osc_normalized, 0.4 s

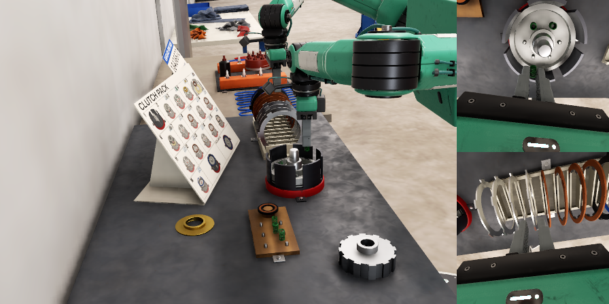R 504 -233 1047, -1 1 -100, -1 -100 -1, 16. L 477 79 991, 0 0 -100, -17 -98 0, 11. Camera 699 1196 1450, -2 -92 -39, -100 5 -7

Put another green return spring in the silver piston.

[0.002, 0.003, 0.000, 0.000, 0.000, 0.000, 0.71, -0.012, -0.012, -0.237, 0.000, 0.000, 0.000, 1.00]
